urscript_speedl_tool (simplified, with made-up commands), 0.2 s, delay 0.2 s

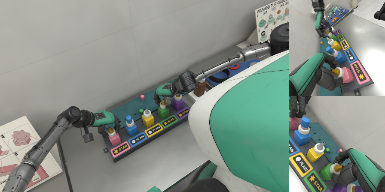R 29 654 520, 0 100 -1, -76 0 64, 27, tips 15 25 124, 24 67 125, 6 68 125, -10 42 56, -22 42 51. L -207 653 385, -1 100 0, -81 -1 -58, 27, tips 15 -25 124, 23 -68 126, 6 -67 125, -10 -43 56, -22 -42 51. Base. Camera 776, -7 74 66, 100 10 0

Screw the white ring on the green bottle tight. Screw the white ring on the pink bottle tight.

right: speedl(in_tool([0.002, 0.003, 0.001, -0.01, 0.01, 2.20]), a=5)
right: rq_move(222)
right: set_thumb([0.000, 0.000, 0.000])
right: set_index([0.000, 0.000, 0.000])
right: set_middle([0.000, 0.000, 0.000])
right: set_ring([0.000, 0.000, 0.000])
right: set_little([0.000, 0.000, 0.000])
left: speedl(in_tool([0.001, -0.001, 0.001, -0.04, 0.01, 2.23]), a=5)
left: rq_move(221)
left: set_thumb([0.000, 0.000, 0.000])
left: set_index([0.000, 0.000, 0.000])
left: set_middle([0.000, 0.000, 0.000])
left: set_ring([0.000, 0.000, 0.000])
left: set_little([0.000, 0.000, 0.000])
set_base([0.000, 0.000, 0.00])
